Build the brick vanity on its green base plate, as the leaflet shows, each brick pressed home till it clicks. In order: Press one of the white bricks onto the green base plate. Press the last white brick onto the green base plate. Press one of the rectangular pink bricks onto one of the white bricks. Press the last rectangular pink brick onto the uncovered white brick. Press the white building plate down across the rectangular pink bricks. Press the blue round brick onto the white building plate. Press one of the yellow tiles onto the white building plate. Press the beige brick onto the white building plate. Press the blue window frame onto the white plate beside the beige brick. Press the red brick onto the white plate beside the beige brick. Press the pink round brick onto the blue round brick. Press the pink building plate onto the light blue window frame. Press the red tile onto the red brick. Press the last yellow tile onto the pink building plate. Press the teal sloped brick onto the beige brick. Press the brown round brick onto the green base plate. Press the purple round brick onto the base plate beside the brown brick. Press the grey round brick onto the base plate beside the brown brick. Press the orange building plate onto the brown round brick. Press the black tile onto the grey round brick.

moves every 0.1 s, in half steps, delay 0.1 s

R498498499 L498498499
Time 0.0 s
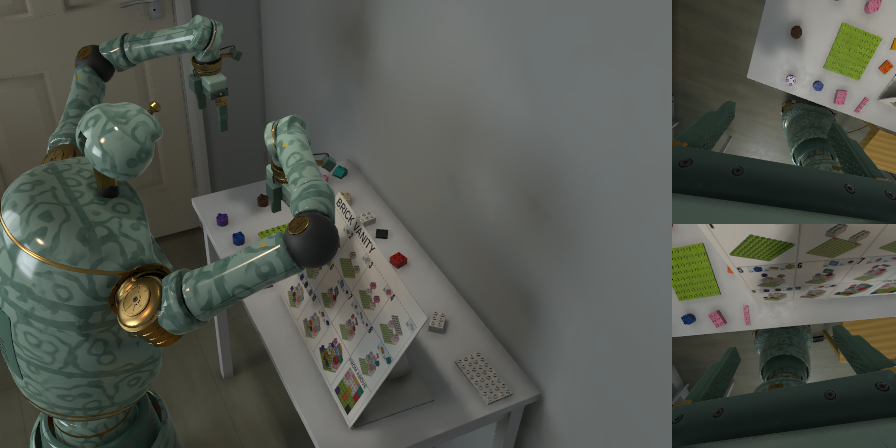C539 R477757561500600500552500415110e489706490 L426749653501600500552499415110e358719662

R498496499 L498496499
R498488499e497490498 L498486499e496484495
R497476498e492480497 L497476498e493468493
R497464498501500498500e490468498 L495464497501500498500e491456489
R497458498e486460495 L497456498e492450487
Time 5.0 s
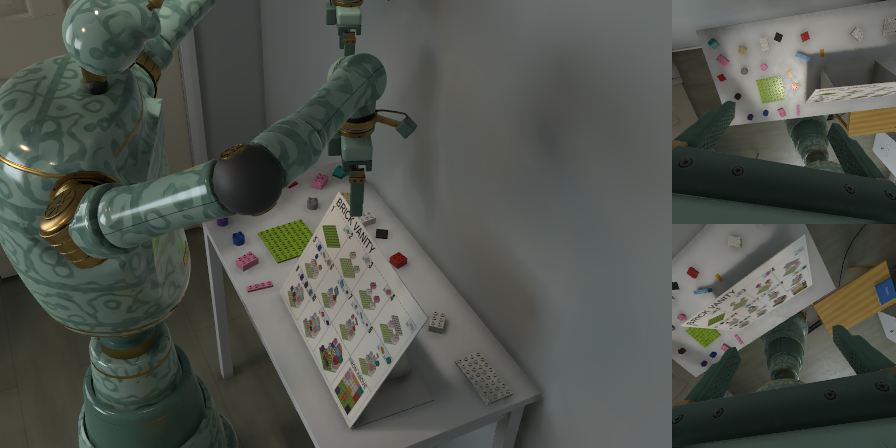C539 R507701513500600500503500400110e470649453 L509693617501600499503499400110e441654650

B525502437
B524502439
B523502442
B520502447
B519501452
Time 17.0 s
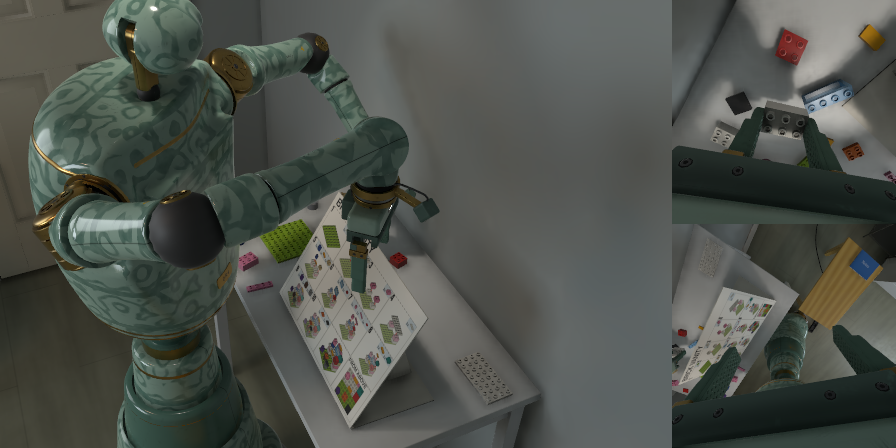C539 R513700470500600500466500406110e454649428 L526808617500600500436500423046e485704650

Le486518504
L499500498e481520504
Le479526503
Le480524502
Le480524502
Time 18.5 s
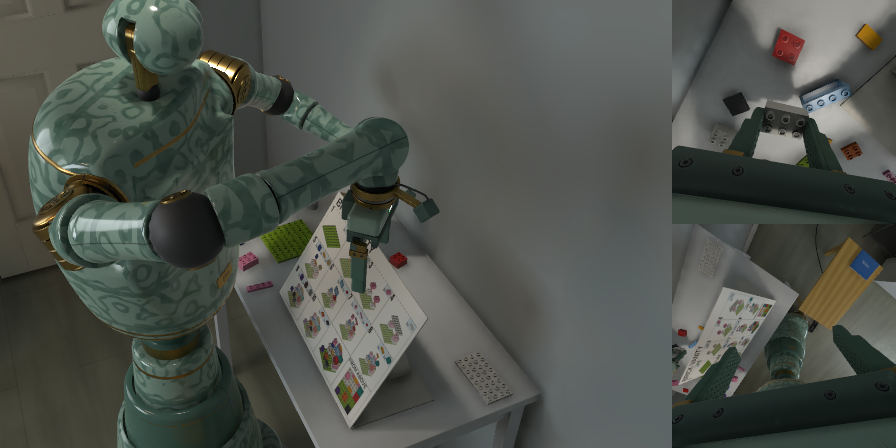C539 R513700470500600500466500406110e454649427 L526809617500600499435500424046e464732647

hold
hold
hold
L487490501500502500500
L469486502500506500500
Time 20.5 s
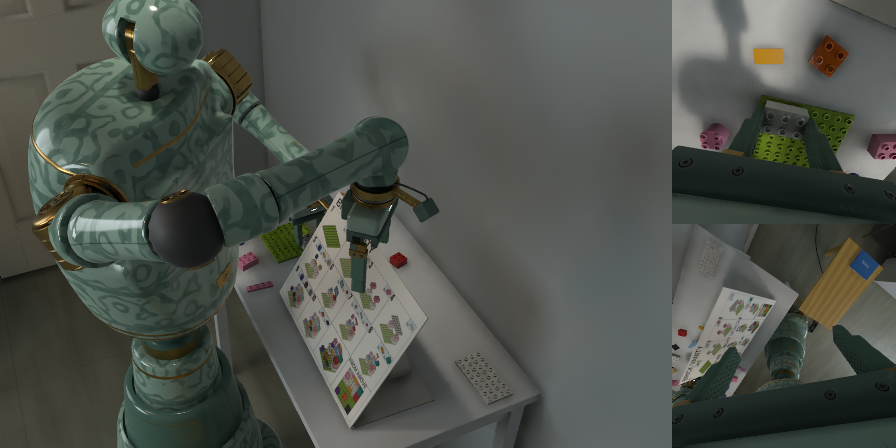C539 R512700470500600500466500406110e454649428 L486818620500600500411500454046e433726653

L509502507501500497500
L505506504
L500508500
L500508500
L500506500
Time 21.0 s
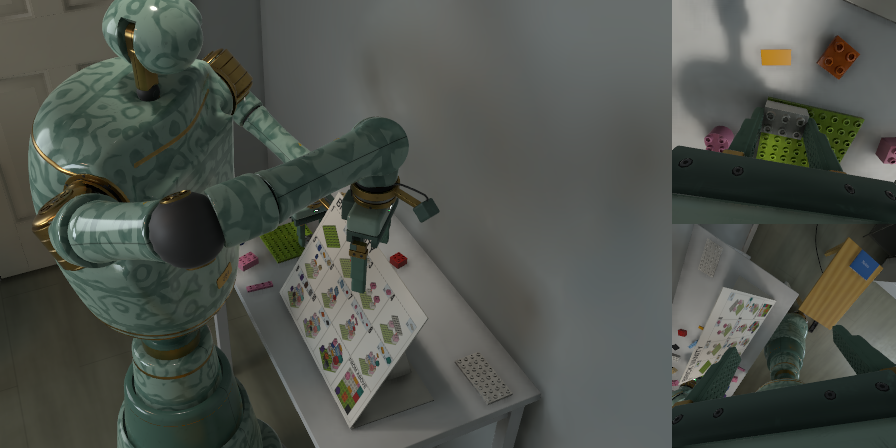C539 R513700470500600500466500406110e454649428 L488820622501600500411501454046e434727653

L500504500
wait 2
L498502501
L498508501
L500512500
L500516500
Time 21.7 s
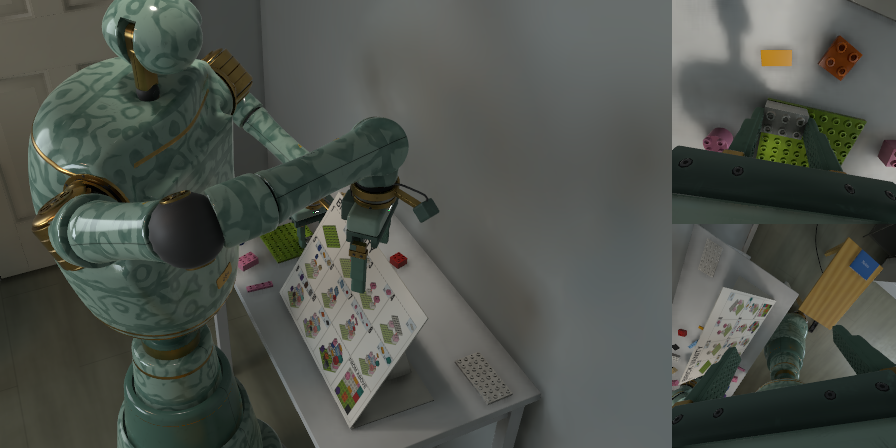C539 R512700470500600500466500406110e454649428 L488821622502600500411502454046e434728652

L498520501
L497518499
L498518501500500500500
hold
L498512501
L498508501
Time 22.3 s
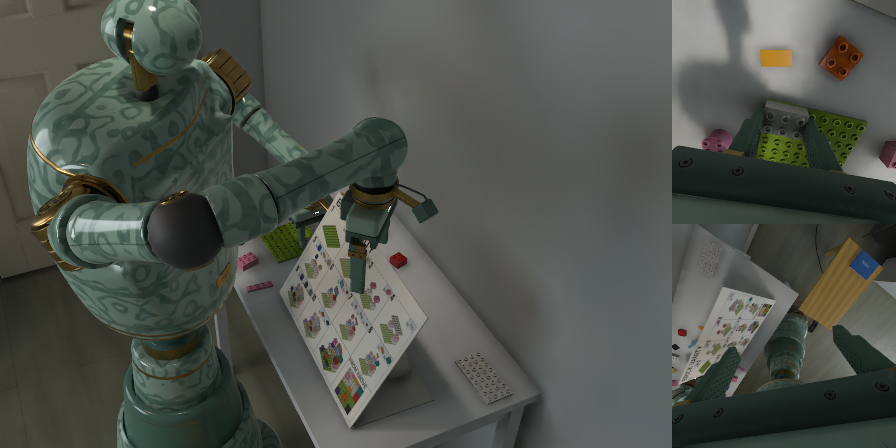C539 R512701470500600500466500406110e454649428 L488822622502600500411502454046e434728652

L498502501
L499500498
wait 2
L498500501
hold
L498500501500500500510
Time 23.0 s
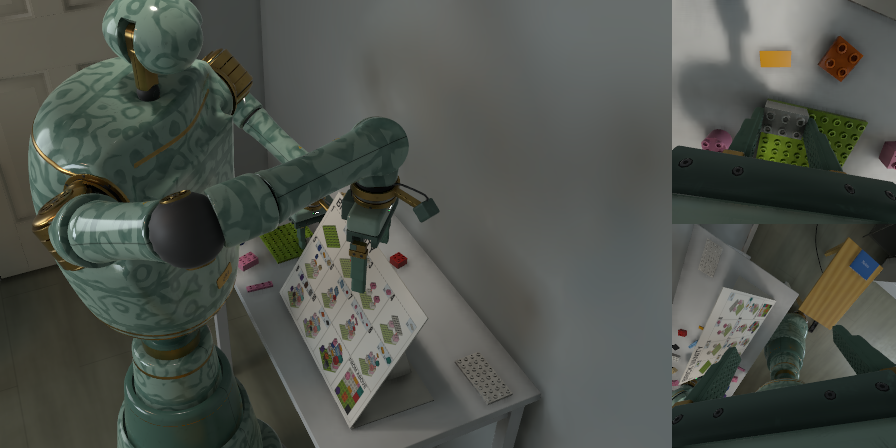C539 R513700470500600500466500406110e454649428 L488822621502600500411502454046e434728652

hold
L500500500
hold
L500492500
L500480500
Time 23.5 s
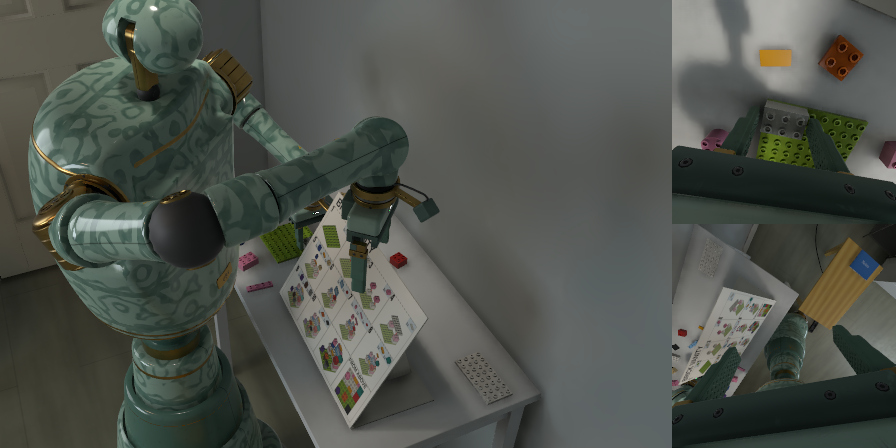C539 R513700470500600500466500406110e454649428 L488822622502600500411502454056e434728652

L504460502
L511434507500498500500e504458523
L528422520500498500509e516450527
L556430543501498502500e536454525
L578450560499496503500
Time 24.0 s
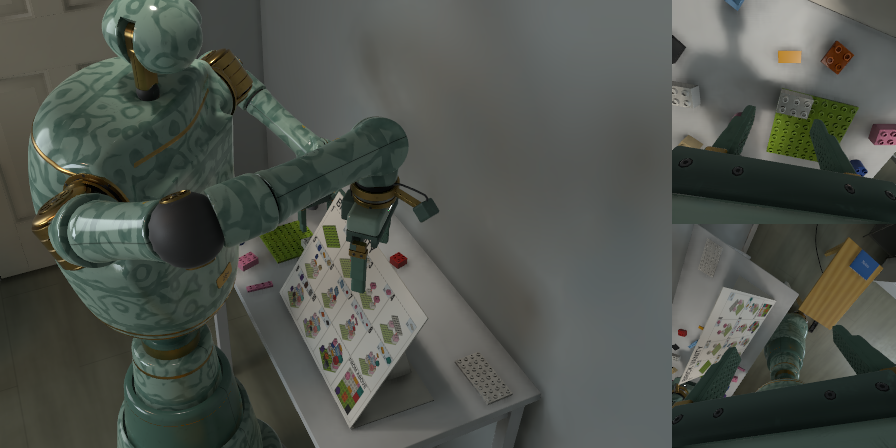C539 R512701470500600500466500406110e454649428 L492807625502600500412502453065e435720657

L591474569499494503500
L594496572
L594514572500496500500
L582536563500496500500
L560558550502496499500
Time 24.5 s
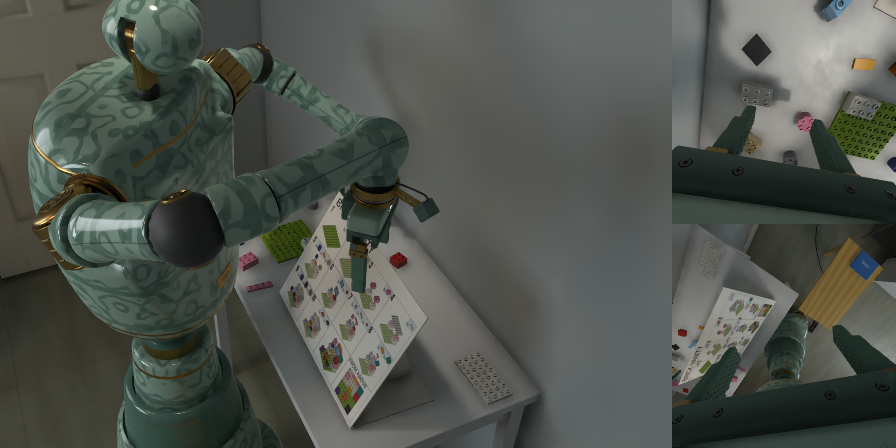C539 R513700470500600500466500406110e454649427 L514804641500600499414500450065e452715659

L536564529
L515552510
L503532501
L498514497500500500500
hold
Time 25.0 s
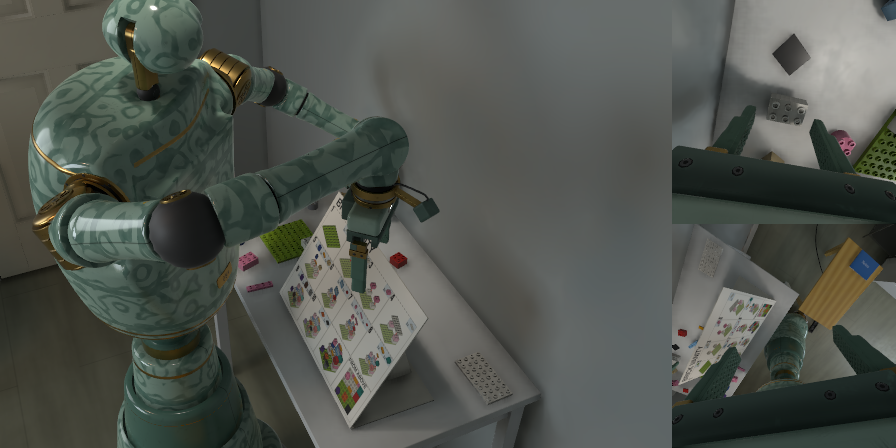C539 R513700470500600500466500406110e454649428 L523817648500600500415500448065e460726652

hold
hold
L499504498
L499510498
L498520497
L498526497
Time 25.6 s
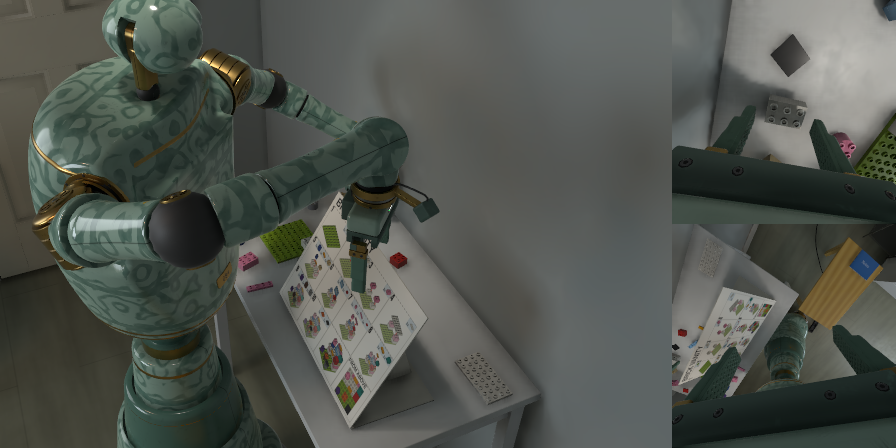C539 R513700470500600500466500406110e454649427 L523818648500600500415500448065e460727651

L499522498502502499500
L499514498
hold
L498502501500500500460
L500500500500500500460
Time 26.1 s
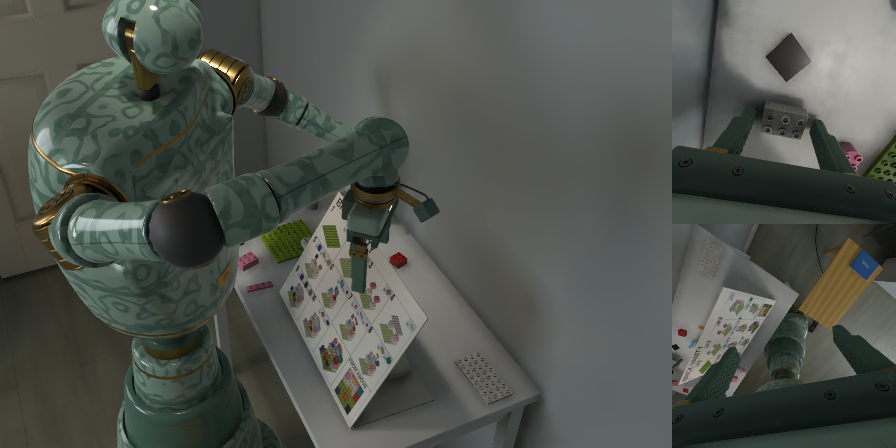C539 R513700470500600500466500406110e454649427 L523823647500600500414500449065e461731648

L500498500500500500460
L500498500500500500490
L500496500500500500490
L497486499500500500490
L490470499
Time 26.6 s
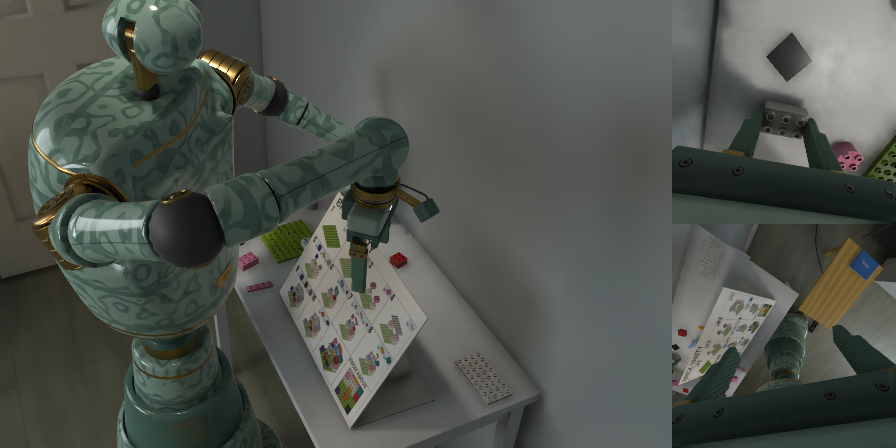C539 R513700470500600500466500406110e454649427 L523823648500600500414500448046e461731648

L461452500e464452538
L429442494500502500500e444430550
L402446489498504501500e430426547
L390458484498504501500e411446530
L380476483498506501500e377492501
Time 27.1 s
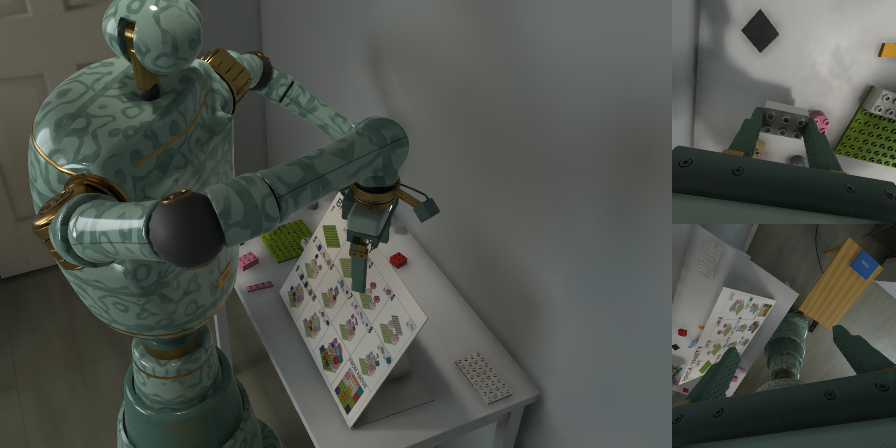C539 R512700470500600500466500406110e454649428 L510811646501600501413501450046e450717658

L378496487498506501500e352536467
L386522489500504500500e361550448
L402542489e400538450
L439546492e450526467
L475538497500502500500
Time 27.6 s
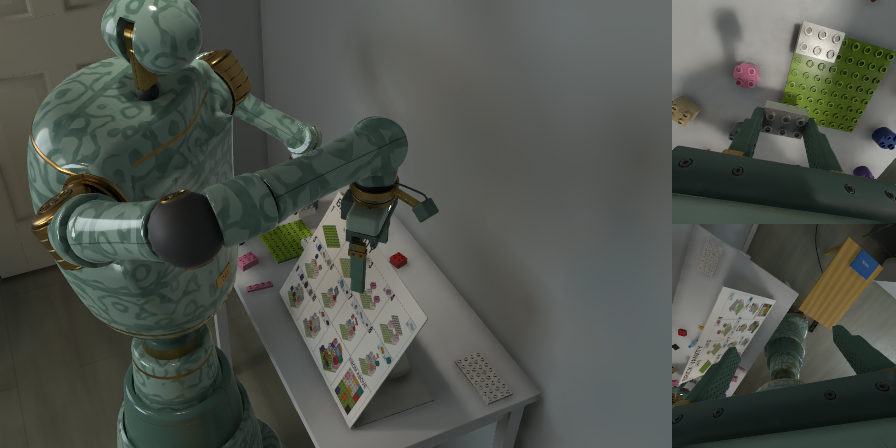C539 R512700470500600500466500406110e454649428 L480812643501600500412501453046e417722651

L495522499
hold
hold
hold
L500500500
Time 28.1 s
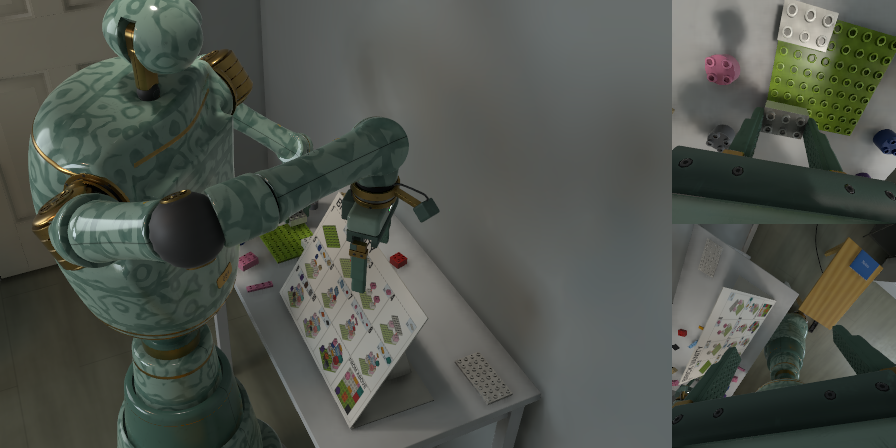C539 R512700470500600500466500406110e454649428 L477818643501600500411501454046e415725649

L500502500
L499508503
L499514505501500502500
L499514503
L500510500502500499500
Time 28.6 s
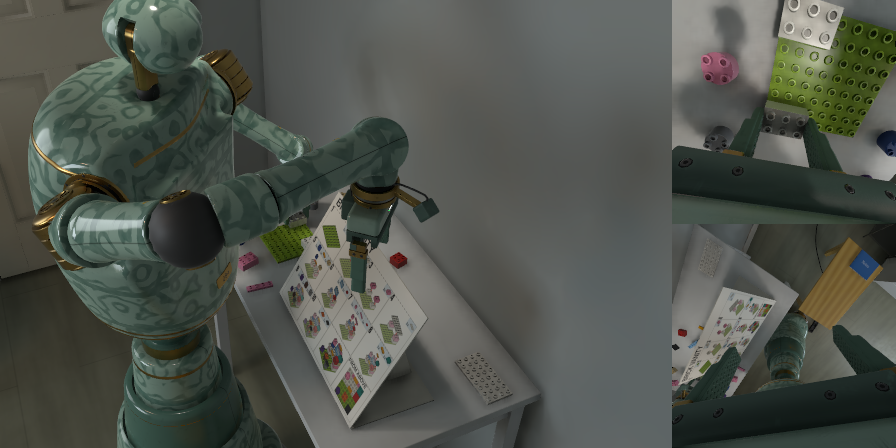C539 R512700470500600500466500406110e454649428 L477820643500600501411501454046e416725649

L500510500
L500514500
L500520500
L500522500
L500520500
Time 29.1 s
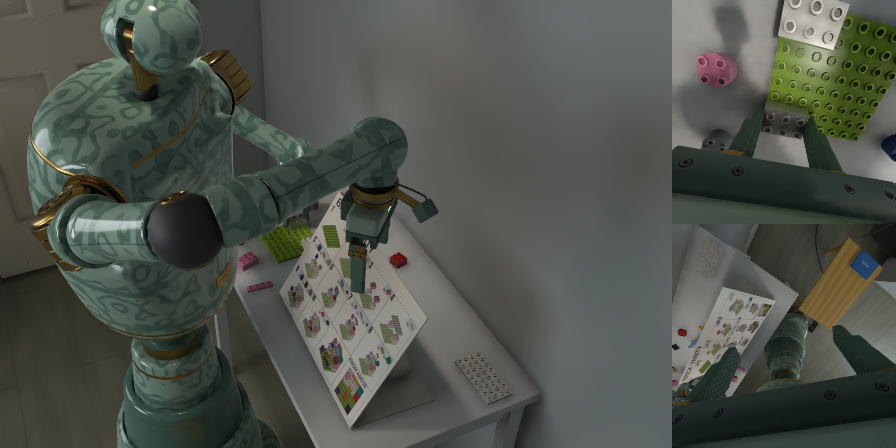C539 R512700469500600500466500406110e454649428 L477822643501600501411501454046e417727648

hold
L500512500
L500504500
L500502500
L500500500
hold
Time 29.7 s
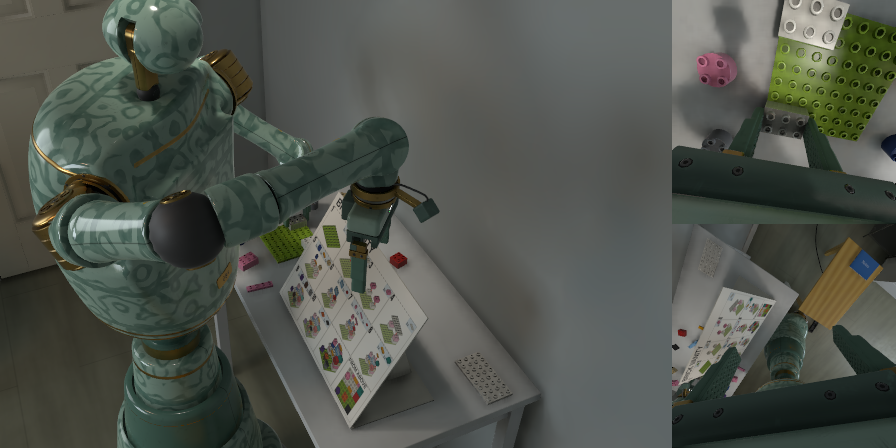C539 R512700470500600500466500406110e454649427 L477822643501600501411501454046e417727648

hold
hold
L500500500500500500510
hold
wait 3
L500486500
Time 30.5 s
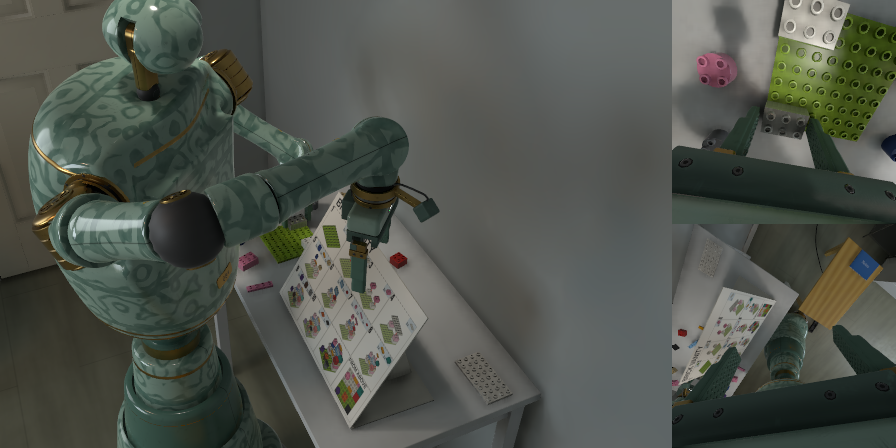C539 R513700470500600500466500406110e454649428 L477822643501600501411501454056e417727648

L501468502500498500500
L503440510500486500500e481480504
L507418524500470500509e467494487
L519422559500450500500e475522473
L528442593498436501500e503538477
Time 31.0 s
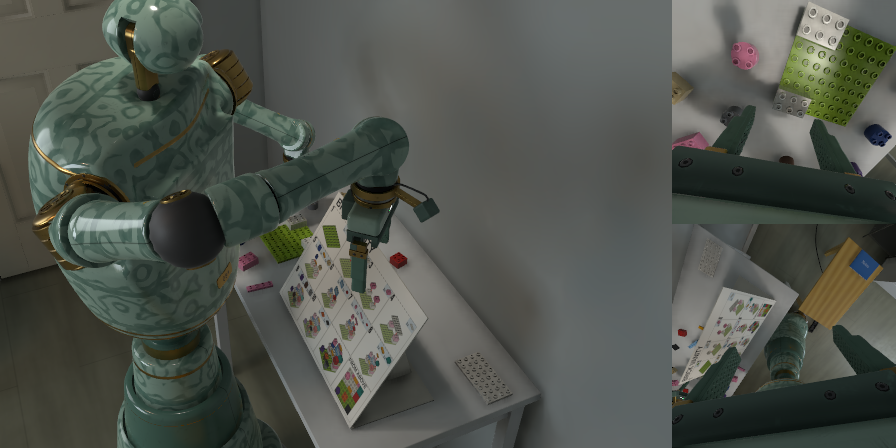C539 R512700470500600500466500406110e454649428 L478807647501600501419501441065e412723648

L535470612498432501500e535528500
L539490619498436501500e558510519
L539506623500456500500e573506524
L536520618502478499500e581510519
L531546598
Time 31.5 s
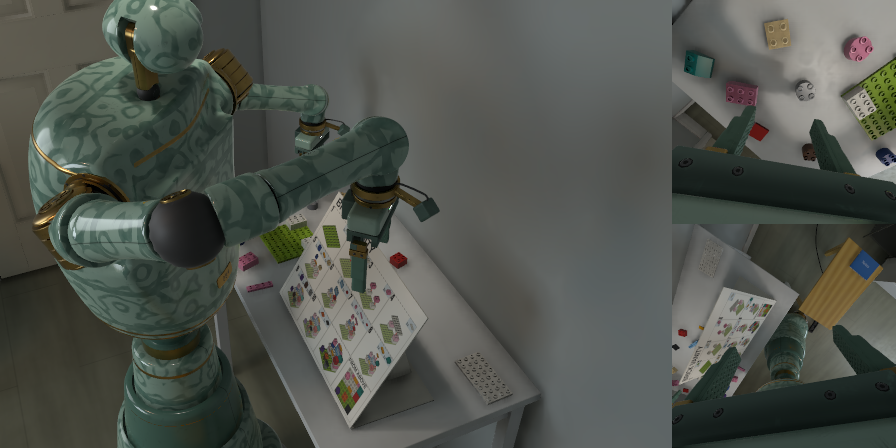C539 R513700470500600500466500406110e454649428 L488803677500600499457499409065e422729649

L523566573
L512562539503500501500
L504542514
L499522503
L498508501
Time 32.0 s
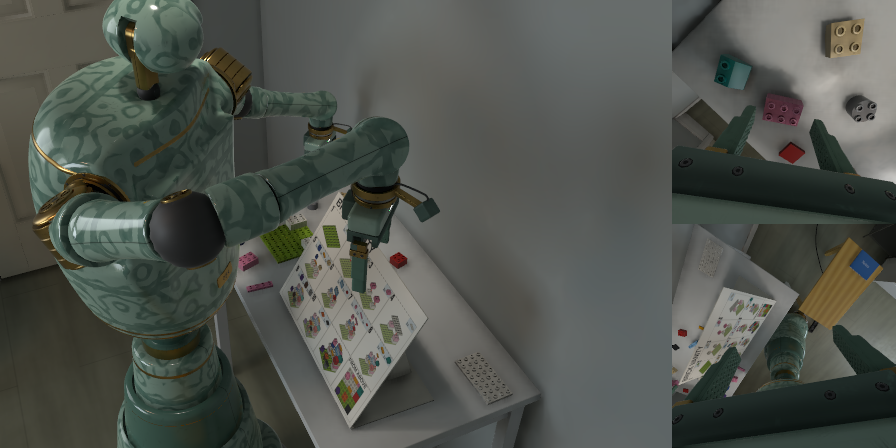C539 R513700470500600500466500406110e454649427 L492817690500600499460499409065e440734649

L500502500
hold
hold
hold
L498510501
L499522503
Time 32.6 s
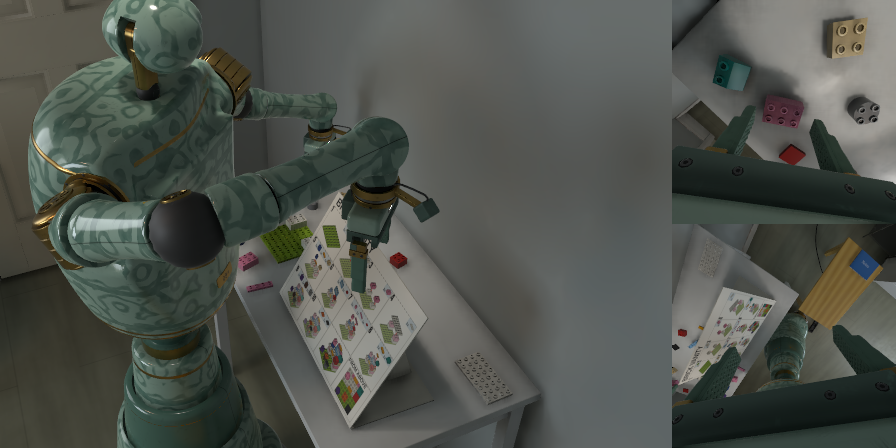C539 R513700470500600500466500406110e454649427 L492817690500600500459500409065e440734648

L501528502
L501524502
L500514500
L500504500500500500460
L500500500500500500460
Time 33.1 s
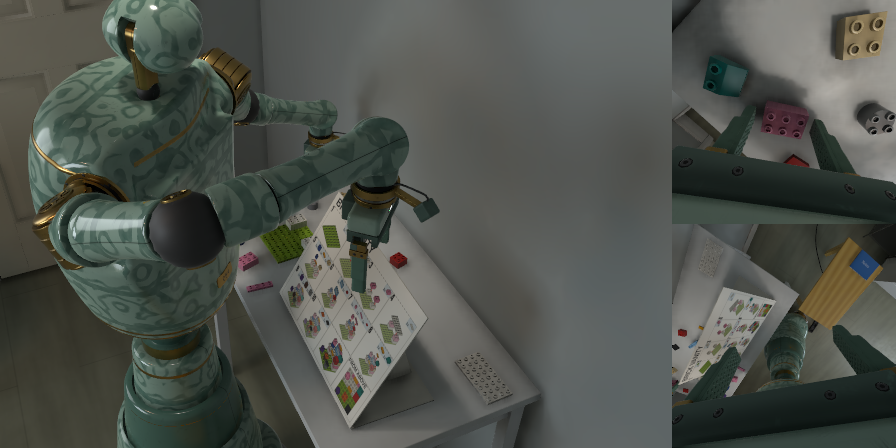C539 R513700470500600500466500406110e454649427 L492823691500600500460500409065e444736647

L500498500500500500460
L500498500500500500490
L500498500500500500490
L500488500500502500490
L498474497500506500500
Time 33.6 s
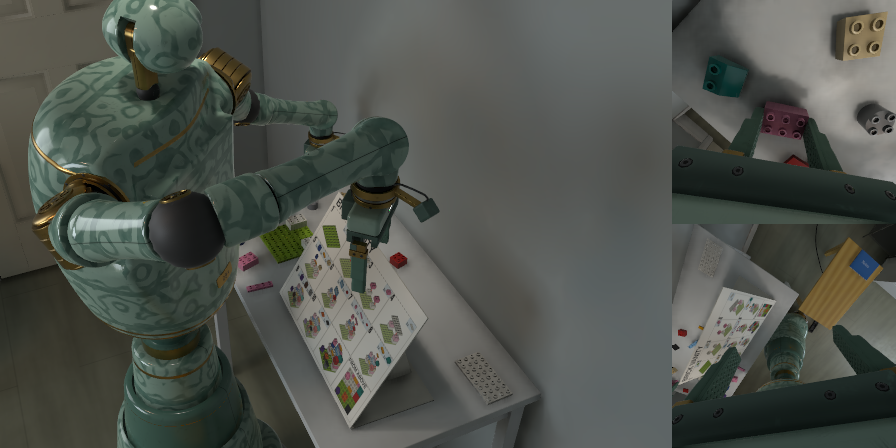C539 R513700470500600500466500406110e454649427 L492823691500600500459500409046e445736647

L493452485500520500500
L488438468500538500500
L478444436499558498500
L471458410499572498500
L468478396498568501500
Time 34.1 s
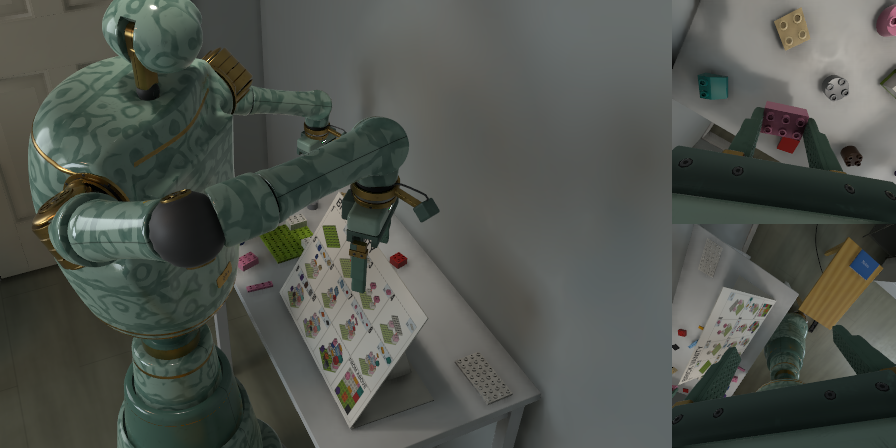C539 R513700470500600500466500406110e454649428 L489810681501600501431502428046e430731649

L465492391498554501500e434498479
L464500389497532499500e439506472
L465502391e448506471
L469508397e459510471
L476516417e472514473
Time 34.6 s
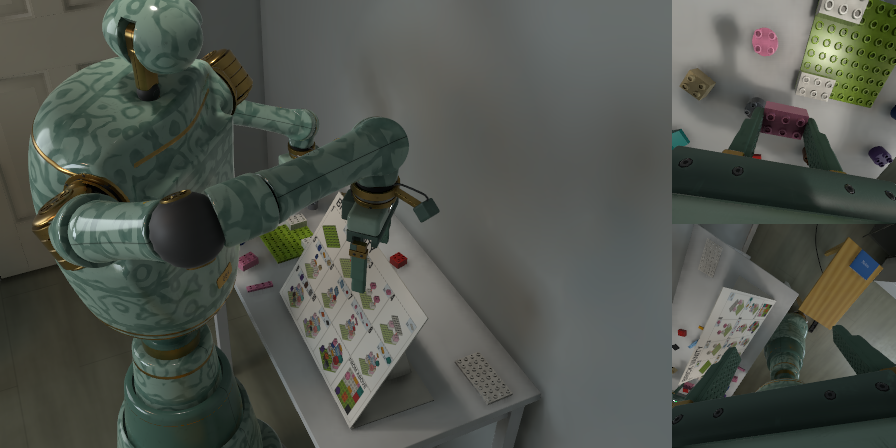C539 R512700470500600500466500406110e454649428 L480808652501600502411502454046e412730644

L484522449e487516478
L492522479
L499514494
L499506498
hold
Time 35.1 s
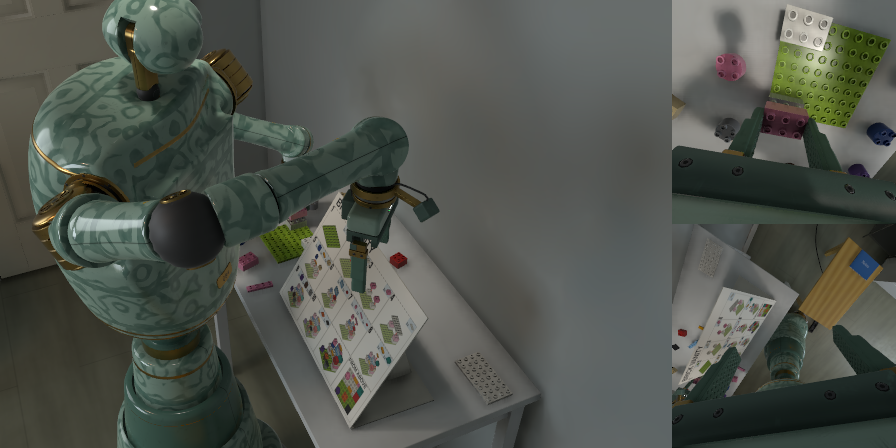C539 R513700470500600500466500406110e454649428 L477813643501600501411501454046e409734639

hold
L498508501501500502500
L499516503
L501516502
L500512500
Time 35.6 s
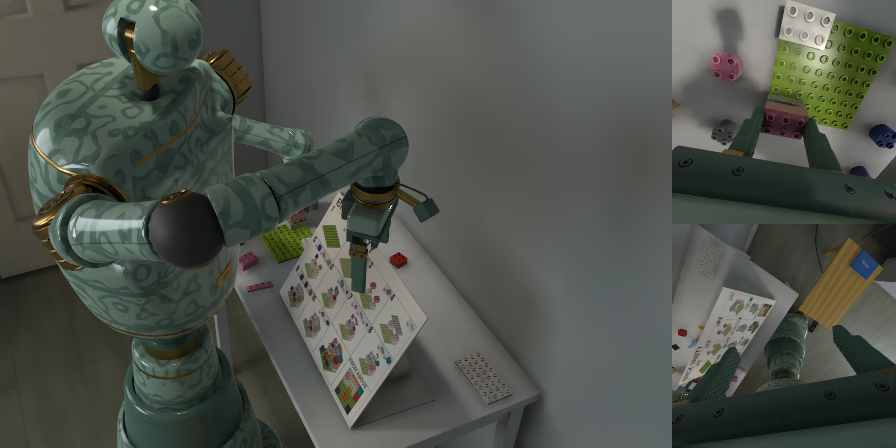C539 R513700470500600500466500406110e454649428 L477815643500600501411501454046e409734638

L499510498
L500514500
L500520500
L500522500
hold
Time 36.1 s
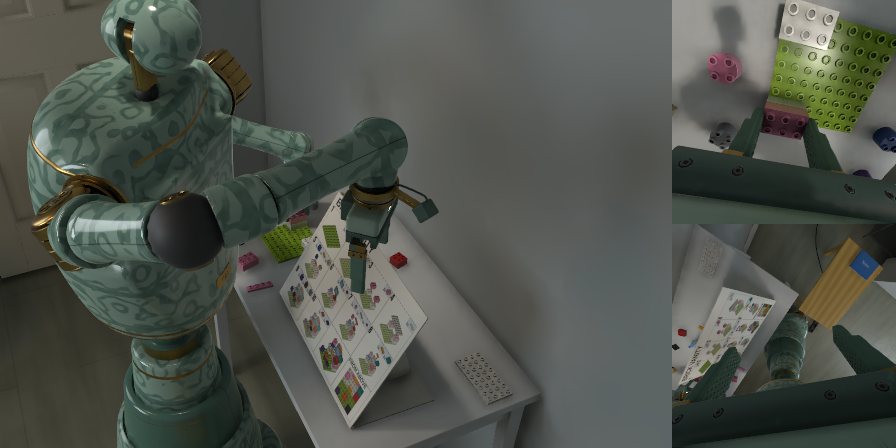C539 R512700469500600500466500406110e454649428 L477817643500600501411501454046e410735638

hold
L497510499
L497502499
L499500498
hold
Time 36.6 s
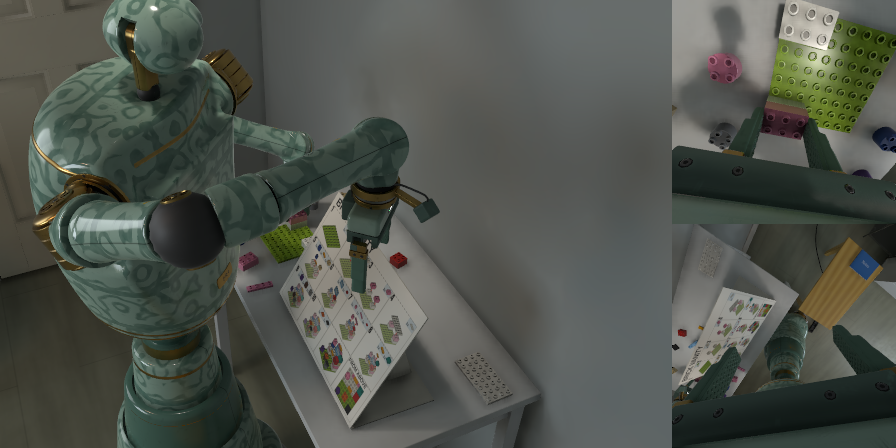C539 R513701470500600500466500406110e454649427 L477817643500600501411500454046e410735638

hold
hold
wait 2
L501500502500500500510
hold
hold
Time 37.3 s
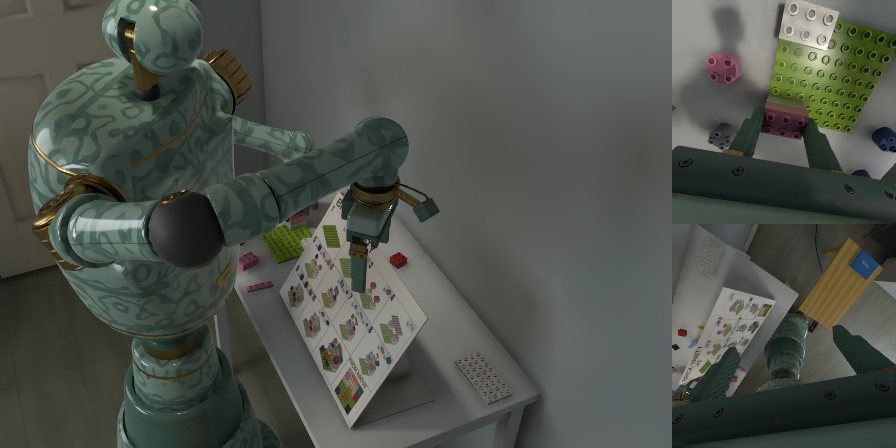C539 R512700470500600500466500406110e454649428 L477817643500600501411500454048e410735638

hold
L497492499
L499476498
L496450493500498500500e484480508
L488424484500496500500
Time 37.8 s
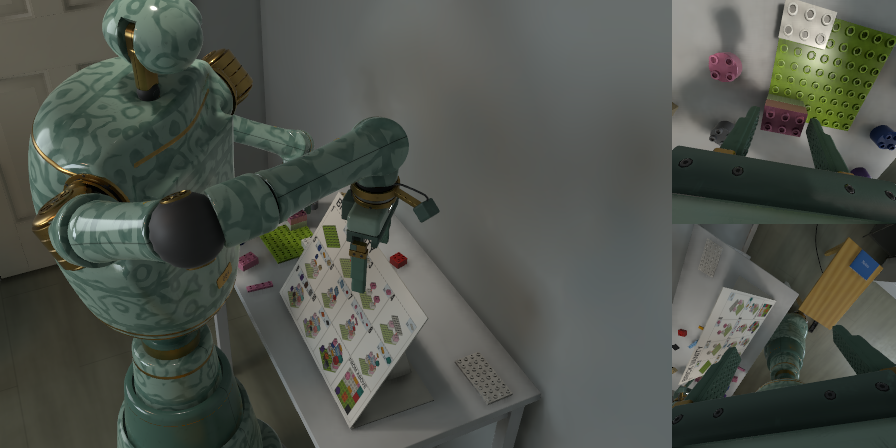C539 R513700470500600500466500406110e454649428 L477815643500600501411500454056e409734639

L467420461500492500509e452476487
L446434430498488501500e430502442
L428460408498484501500e419516408
L423484399498484501500e420506401
L421508396498484501500e426496395
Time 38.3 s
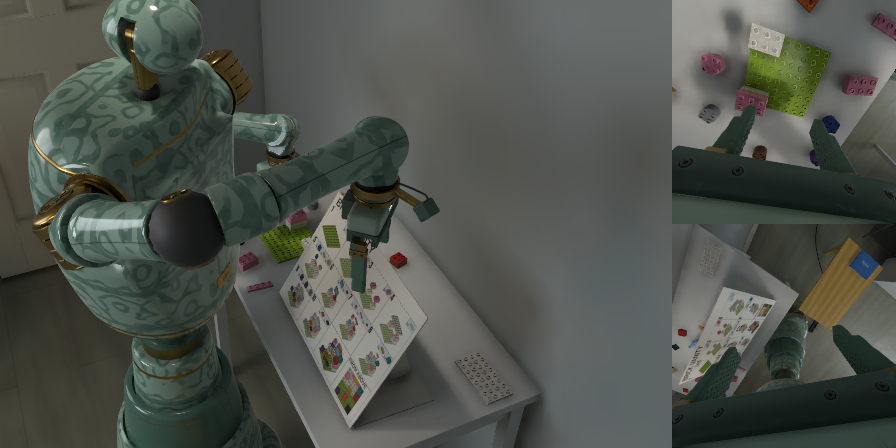C539 R512700470500600500466500406110e454649428 L466798630500600501416501446065e395731629

L424530401498484501500e432490391
L439554418498486501500
L458578441500488500500
L475580466500492500500
L489560486
